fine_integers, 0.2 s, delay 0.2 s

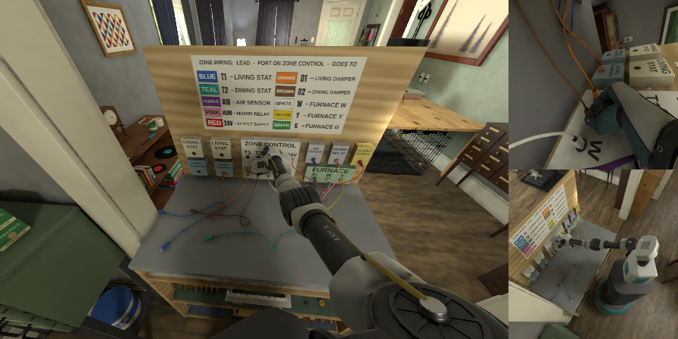R 713 -359 948, 53 -28 -80, 47 88 0, 0, tips 18 36 123, 16 58 125, 7 45 63, -10 43 56, -22 42 51. Base. Head -25 39. Camera 67 -37 1556, 71 -33 -63, -42 -91 0
71271,-35873,94805,6162,24357,-1978,24,1784,3650,12342,1640,5827,12472,661,4520,6276,-966,4308,5587,-2153,4196,5069,0,0,0,-4321,6799

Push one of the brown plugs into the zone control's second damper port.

71183,-35816,94821,6169,24373,-1961,906,1723,2848,12359,1539,6540,12504,654,4477,6315,-998,4297,5604,-2154,4196,5136,34,-23,-3,-4320,6802
